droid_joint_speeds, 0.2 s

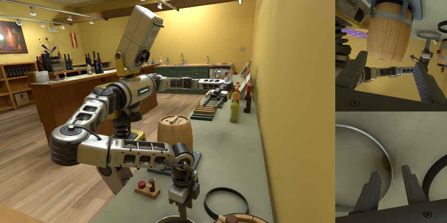R joints 76 69 -93 102 86 -71 42, 415 -333 63, 2 10 -99, 16 98 10, 32. L joints 69 64 -68 81 145 -100 -94, 392 258 241, -39 -81 -44, 90 -43 0, 70. Torso joints 422. Base. Camera 557 -791 554, -36 88 -31, 93 37 -5

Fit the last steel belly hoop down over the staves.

[-0.15, -0.16, -0.19, -0.17, -0.11, 0.32, 0.02, 0.70, 0.01, 0.00, 0.00, 0.00, 0.00, 0.00, 0.01, 0.36, -0.003, 0.000, 0.000, 0.00]
